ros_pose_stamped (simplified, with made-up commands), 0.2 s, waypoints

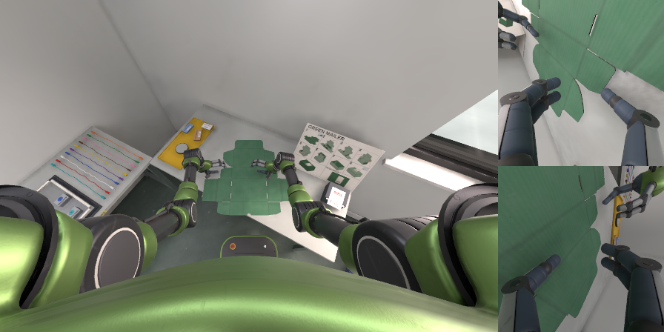R 572 -47 71, 26 80 -54, 17 51 84, 60, tips 0 -39 145, 12 38 146, -12 38 146. L 572 179 61, 22 -67 -71, -22 67 -71, 60, tips 0 39 146, 12 -38 146, -12 -38 146. Base. Head 0 62. Camera 98 -1 992, 47 0 -88, 0 -100 0
right_pose: {position: {x: 0.5716, y: -0.0469, z: 0.0705}, orientation: {x: 0.140, y: 0.867, z: 0.473, w: 0.073}}
right_gripper: {position: 0.0596}
right_thumb: {thumb_x: 0.0000, thumb_y: -0.0391, thumb_z: 0.1451}
right_index: {index_x: 0.0115, index_y: 0.0376, index_z: 0.1463}
right_middle: {middle_x: -0.0115, middle_y: 0.0376, middle_z: 0.1463}
left_pose: {position: {x: 0.5718, y: 0.1793, z: 0.0611}, orientation: {x: -0.147, y: 0.912, z: -0.377, w: 0.060}}
left_gripper: {position: 0.0596}
left_thumb: {thumb_x: 0.0000, thumb_y: 0.0389, thumb_z: 0.1456}
left_index: {index_x: 0.0115, index_y: -0.0378, index_z: 0.1463}
left_middle: {middle_x: -0.0115, middle_y: -0.0378, middle_z: 0.1463}
base: {forward: 0.0000, left: 0.0000, turn_left: 0.000}
head: {pan: -0.004, tilt: 1.083}

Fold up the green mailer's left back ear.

right_pose: {position: {x: 0.5716, y: -0.0449, z: 0.0405}, orientation: {x: 0.144, y: 0.868, z: 0.469, w: 0.074}}
right_gripper: {position: 0.0597}
right_thumb: {thumb_x: 0.0000, thumb_y: -0.0394, thumb_z: 0.1449}
right_index: {index_x: 0.0115, index_y: 0.0377, index_z: 0.1462}
right_middle: {middle_x: -0.0115, middle_y: 0.0377, middle_z: 0.1462}
left_pose: {position: {x: 0.5718, y: 0.1773, z: 0.0391}, orientation: {x: -0.146, y: 0.912, z: -0.378, w: 0.061}}
left_gripper: {position: 0.0594}
left_thumb: {thumb_x: 0.0000, thumb_y: 0.0393, thumb_z: 0.1450}
left_index: {index_x: 0.0115, index_y: -0.0375, index_z: 0.1464}
left_middle: {middle_x: -0.0115, middle_y: -0.0375, middle_z: 0.1464}
base: {forward: 0.0006, left: -0.0001, turn_left: 0.000}
